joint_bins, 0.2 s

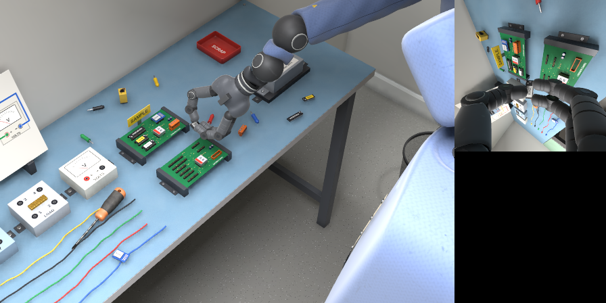R joints 90 57 -104 123 -37 -22 -40, 753 -144 127, 50 45 -74, -84 5 -53, 6, tips 0 -16 159, 15 13 160, -15 13 160. Torso joints 712. Base. Camera -119 744 1373, 44 -51 -74, -75 -66 1

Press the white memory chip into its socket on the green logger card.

140 104 127 123 87 143 172 0 128 128 128 128 128 128 128 128 128 128 128 128 128
